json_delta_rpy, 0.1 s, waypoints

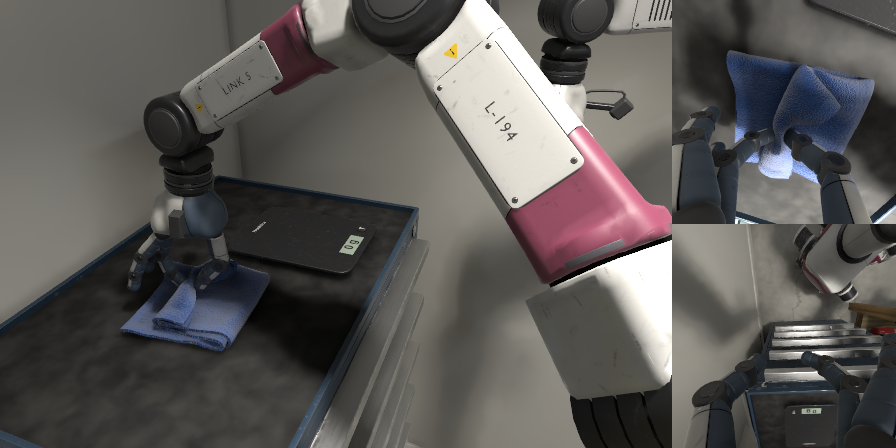R 489 -50 1113, 0 0 -100, -73 68 0, 40, tips 0 -30 145, 23 102 129, 0 28 146, -23 102 129. L 592 462 1008, 5 8 -100, -51 -86 -10, 6, tips 0 7 145, 23 -78 145, 0 -16 146, -23 -77 145. Camera -31 522 1425, 80 -36 -48, -41 -91 0

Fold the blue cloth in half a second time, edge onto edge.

{"right": {"position": {"x": 0.0, "y": 0.1, "z": -0.1}, "rotation": {"roll": 0.1, "pitch": 0.2, "yaw": 0.2}, "grip": 0.32, "thumb": {"thumb_x": 0.0, "thumb_y": -0.1, "thumb_z": -0.1}, "index": {"index_x": 0.0, "index_y": 0.2, "index_z": -0.2}, "middle": {"middle_x": 0.0, "middle_y": 0.8, "middle_z": -0.1}, "ring": {"ring_x": 0.0, "ring_y": -0.3, "ring_z": 0.3}}, "left": {"position": {"x": -5.9, "y": -8.4, "z": 15.0}, "grip": 0.00, "thumb": {"thumb_x": 0.0, "thumb_y": -10.0, "thumb_z": -4.6}, "index": {"index_x": 0.0, "index_y": -0.1, "index_z": -0.1}, "middle": {"middle_x": 0.0, "middle_y": 14.0, "middle_z": -4.8}, "ring": {"ring_x": 0.0, "ring_y": -0.1, "ring_z": -0.1}}}
